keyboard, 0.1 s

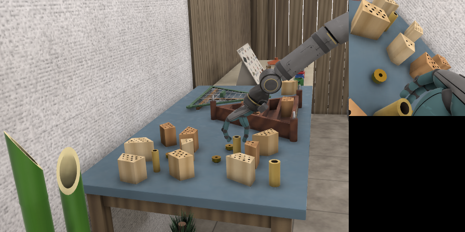R 171 429 1128, 0 100 0, -93 0 38, 36, tips 13 15 104, 20 64 105, 6 64 105. Base. Camera 491, -2 28 96, 100 8 0

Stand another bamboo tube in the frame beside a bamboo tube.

> x5 thumb 0 5 0 index 0 -5 0 middle 0 -4 0
